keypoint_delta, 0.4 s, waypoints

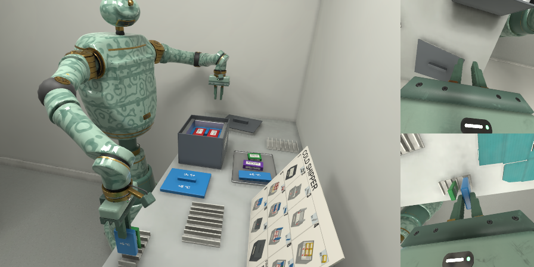R -190 508 460, -1 100 0, -17 0 -98, 15. L 110 407 1316, -1 100 0, -97 -1 24, 21. Base. Camera 1498, 1 44 90, 100 -2 0

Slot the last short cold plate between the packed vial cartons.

R515422540496501496504501504 L500500500 B500500500
